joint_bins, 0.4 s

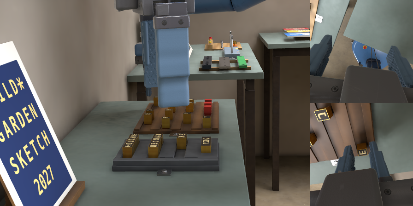R joints 37 18 69 0 -87 -112, 453 -493 870, 1 0 -100, 97 -26 0, 28. L joints 6 22 93 0 -114 -6, 550 265 1028, 0 0 -100, 0 -100 0, 94. Torso joints 815. Base. Camera 630 779 1125, -13 -97 -22, -99 14 -5

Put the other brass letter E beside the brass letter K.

127 130 117 127 135 129 0 128 128 128 128 128 128 255 128 128 128 128
